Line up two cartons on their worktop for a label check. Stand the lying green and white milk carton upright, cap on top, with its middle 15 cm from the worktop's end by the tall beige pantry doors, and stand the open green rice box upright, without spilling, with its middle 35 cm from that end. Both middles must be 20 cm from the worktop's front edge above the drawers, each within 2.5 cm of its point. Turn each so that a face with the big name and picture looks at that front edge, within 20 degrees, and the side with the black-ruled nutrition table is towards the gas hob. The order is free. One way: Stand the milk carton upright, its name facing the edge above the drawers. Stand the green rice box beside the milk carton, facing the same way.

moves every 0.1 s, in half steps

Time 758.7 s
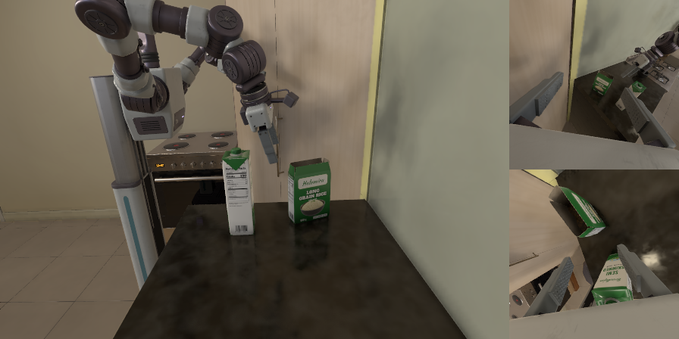C520 R511555419527594523493525404077e429467405 L499509512562532428425499434104e460458620

R526502521482474476500
R525504520482474476500
R525508520482474476500
R525514517480474477500
R523518514485478481500
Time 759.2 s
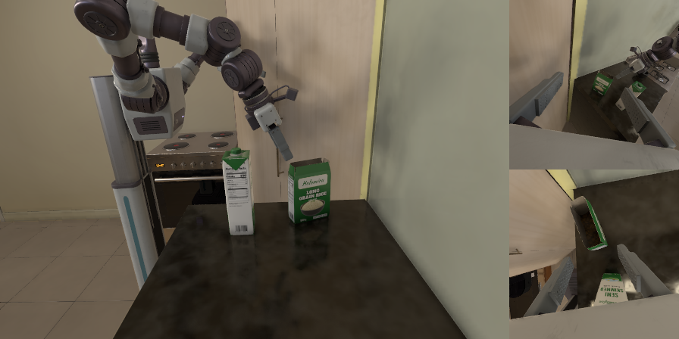C520 R518557424542589516519508402077e429468405 L499509512562532428425499434104e460458620

R519520511487482484500
R514516510494488490500
R509512506496494493500
R504506502
hold
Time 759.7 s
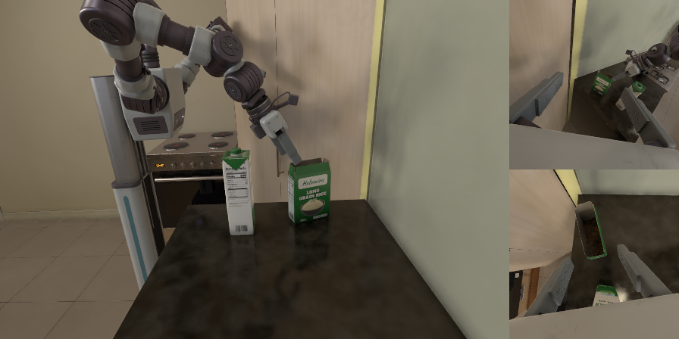C520 R522561425548587514529500404077e431471403 L499509512562532428425499434104e460458620

hold
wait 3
R496496505
hold
R495496503
R497496502
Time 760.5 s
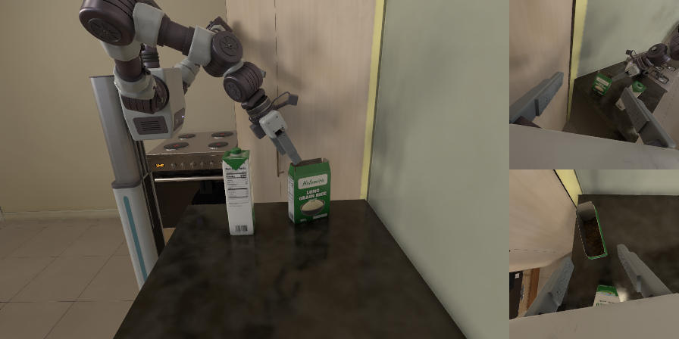C520 R522561425548586514529500404077e431471403 L499509512562532428425499434104e460458620

hold
hold
R500504504
R505514504
R513528506
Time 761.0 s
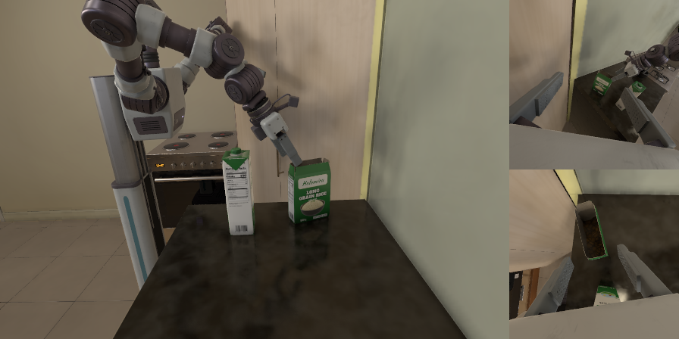C520 R522563426548587514528500404077e432471404 L499509512562532428425499434104e460458620

R523540509
R529550512
R532558513
R531558511
R526552512
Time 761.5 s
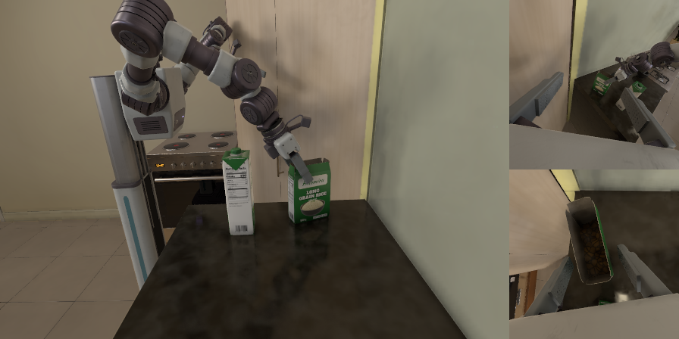C520 R531577428548587514528500404077e444477405 L499509512562532428425499434104e460458620

R524542511
R515532509500498500468
R510520505
R505510504
hold
